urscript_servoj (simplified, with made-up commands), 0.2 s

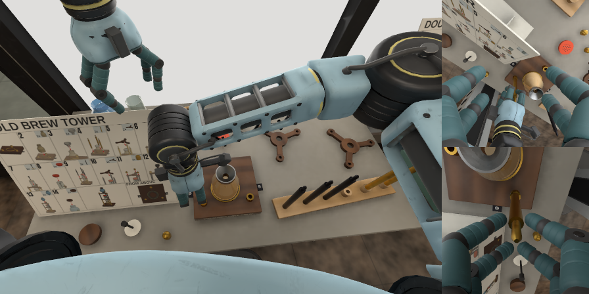R joints 96 -3 -100 107 -86 78 88, 275 95 162, -1 -1 -100, -94 -35 1, 19, tips 19 -17 130, 19 18 131, -19 10 128, -19 -10 128. L joints 126 56 -99 117 -63 100 22, 384 201 359, 0 0 -100, 77 -64 0, 65, tips 18 41 131, 19 -40 131, -19 -40 131, -19 40 131. Torso joints 671. Base. Camera 122 9 616, 52 6 -85, 11 -99 0
right: servoj([1.6820, -0.0461, -1.7520, 1.8642, -1.5094, 1.3668, 1.5406])
right: rq_move(212)
right: set_thumb([0.019, -0.017, 0.130])
right: set_index([0.019, 0.018, 0.131])
right: set_middle([-0.019, 0.010, 0.128])
right: set_ring([-0.019, -0.010, 0.128])
left: servoj([2.1949, 0.9817, -1.7340, 2.0388, -1.1015, 1.7368, 0.3761])
left: rq_move(107)
left: set_thumb([0.018, 0.041, 0.131])
left: set_index([0.019, -0.040, 0.131])
left: set_middle([-0.019, -0.040, 0.131])
left: set_ring([-0.019, 0.040, 0.131])
set_torso([0.671])
set_base([0.000, 0.000, 0.0000])

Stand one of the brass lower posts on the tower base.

right: servoj([1.7298, -0.0364, -1.6762, 1.8667, -1.4421, 1.4248, 1.5321])
right: rq_move(96)
right: set_thumb([0.019, -0.043, 0.130])
right: set_index([0.019, 0.044, 0.131])
right: set_middle([-0.019, 0.041, 0.131])
right: set_ring([-0.019, -0.041, 0.131])
left: set_index([0.019, -0.041, 0.131])
left: set_ring([-0.019, 0.041, 0.131])
set_base([0.000, 0.000, -0.0003])
